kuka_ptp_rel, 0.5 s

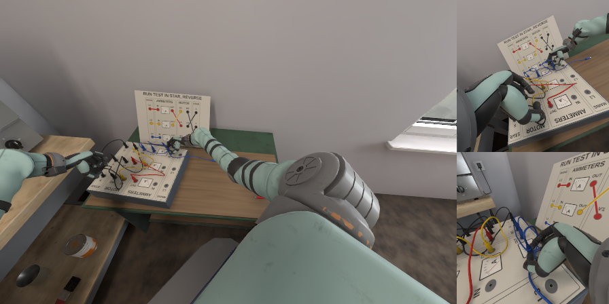R joints 38 18 11 45 88 -57 6, 634 -238 109, 13 81 -57, 99 -17 -1, 3, tips 12 26 91, 16 45 93, 6 38 53. L joints 64 23 -40 61 98 -75 17, 584 3 239, -26 -27 -93, -72 69 0, 11, tips 14 -22 90, 14 -57 92, 6 -36 62. Torso joints 297. Base. Head -46 46. Camera 87 -59 698, 42 -50 -75, -72 -69 5

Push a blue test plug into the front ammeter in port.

R: PTP_REL {A1 -2.21, A2 -1.03, A3 -1.32, A4 4.59, A5 -2.04, A6 0.78, A7 3.19}
R: GRIP(0.0)
R: SET_index({index_x -0.5, index_y 0.9, index_z 0.9})
L: PTP_REL {A1 0.02, A2 -0.03, A3 0.01, A4 -0.09, A5 0.01, A6 0.00, A7 -0.05}
L: GRIP(11.3)
